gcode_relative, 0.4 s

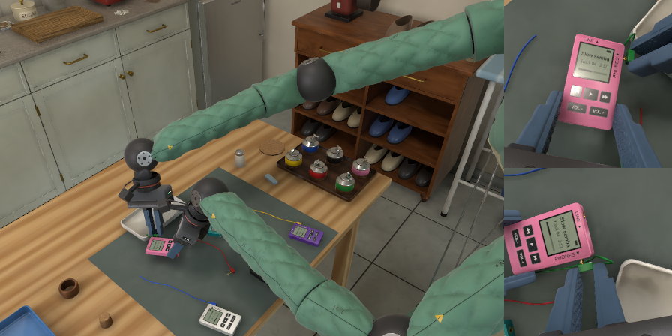R 1004 17 825, -12 36 -92, 98 -11 -17, 13. L 943 67 828, 50 -4 -87, -9 -100 0, 49. Camera 702 814 1688, 4 -78 -63, -100 -5 -1

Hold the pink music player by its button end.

T1 G91 G1 X-0.1 Y-0.5 Z-0.3 A0.1 B0.0 C0.1 S0.0
T2 G91 G1 X-0.4 Y1.7 Z0.0 A0.2 B-0.2 C0.3 S39.1
